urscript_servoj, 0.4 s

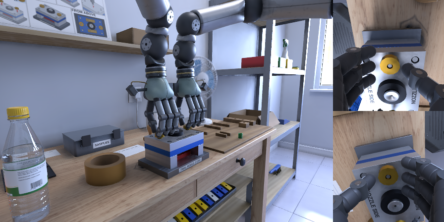R joints 103 9 -112 91 -70 16 -1, 512 -10 881, -6 1 -100, -99 13 6, 36, tips 0 -27 145, 23 26 147, 0 26 147, -23 26 147. L joints 112 22 -125 102 -61 18 -20, 511 121 882, -6 0 -100, 99 -14 -6, 36, tips 0 28 144, 23 -26 146, 0 -26 147, -23 -25 147. Torso joints 695. Base. Camera 116 492 1017, 69 -70 -15, -71 -70 -2
servoj([1.8006, 0.1593, -1.9513, 1.5796, -1.2271, 0.2765, -0.0249]) # right
rq_move(183) # right
set_thumb([0.000, -0.027, 0.145]) # right
set_index([0.023, 0.026, 0.147]) # right
set_middle([0.000, 0.026, 0.147]) # right
set_ring([-0.023, 0.026, 0.147]) # right
servoj([1.9581, 0.3770, -2.1822, 1.7796, -1.0596, 0.3123, -0.3537]) # left
rq_move(182) # left
set_thumb([0.000, 0.028, 0.144]) # left
set_index([0.023, -0.026, 0.146]) # left
set_middle([0.000, -0.026, 0.147]) # left
set_ring([-0.023, -0.025, 0.147]) # left
set_torso([0.695])
set_base([0.000, 0.000, 0.0000])

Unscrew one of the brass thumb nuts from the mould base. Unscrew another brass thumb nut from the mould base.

servoj([1.7521, 0.2223, -1.8743, 1.6216, -1.2550, 0.1981, 0.8920]) # right
rq_move(186) # right
set_index([0.023, 0.026, 0.146]) # right
set_middle([0.000, 0.025, 0.147]) # right
set_ring([-0.023, 0.025, 0.146]) # right
servoj([2.0022, 0.3279, -2.2356, 1.8060, -1.0227, 0.2986, -1.2244]) # left
rq_move(183) # left
set_index([0.023, -0.025, 0.147]) # left
set_middle([0.000, -0.025, 0.147]) # left
set_ring([-0.023, -0.024, 0.147]) # left
set_torso([0.694])
set_base([0.000, 0.000, -0.0004])
